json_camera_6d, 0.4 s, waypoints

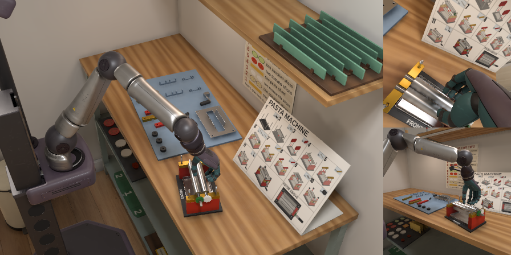R 36 163 1616, -25 76 60, 95 7 31, 31, tips 15 23 124, 21 70 125, 4 70 125, -12 70 121, -28 72 109. Base. Camera 1290, -1 -76 -65
{"arm": {"position": [0.036, 0.163, 1.616], "rotation": [-0.193, -0.646, 0.738, 0.949, 0.067, 0.307], "gripper": 0.031, "thumb": [0.015, 0.023, 0.124], "index": [0.021, 0.070, 0.125], "middle": [0.004, 0.070, 0.125], "ring": [-0.012, 0.070, 0.121], "little": [-0.028, 0.072, 0.109]}, "base": [0.000, 0.000, 0.000]}

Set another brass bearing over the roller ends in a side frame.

{"arm": {"position": [-0.023, 0.045, 1.705], "rotation": [-0.311, -0.624, 0.717, 0.932, -0.055, 0.357], "gripper": 0.031, "thumb": [0.015, 0.024, 0.123], "index": [0.021, 0.070, 0.125], "middle": [0.004, 0.070, 0.125], "ring": [-0.012, 0.070, 0.122], "little": [-0.028, 0.072, 0.109]}, "base": [0.000, 0.000, 0.000]}
